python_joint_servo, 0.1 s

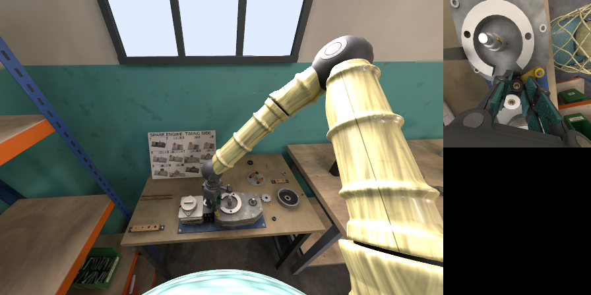R joints 123 13 40 125 -80 -40 33, 538 1 921, 0 0 -100, -86 51 1, 28. Torso joints 713. Camera 136 -7 1574, 79 -6 -61, -7 -100 0
arm.servo_j([2.142, 0.231, 0.705, 2.178, -1.392, -0.702, 0.573])
arm.gripper.move(0.028)
torso.move(0.713)

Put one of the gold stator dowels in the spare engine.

arm.servo_j([2.169, 0.255, 0.728, 2.189, -1.356, -0.731, 0.545])
